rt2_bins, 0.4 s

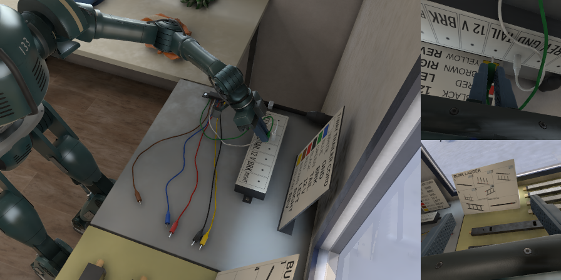R 369 -453 433, 89 30 -34, 28 -96 -9, 110. L 632 346 99, 58 9 -81, -18 98 -2, 11. Base. Camera 806 -364 919, -28 58 -77, 87 48 4

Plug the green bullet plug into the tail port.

0 128 128 128 128 128 128 0 136 133 121 131 126 125 254 128 128 128
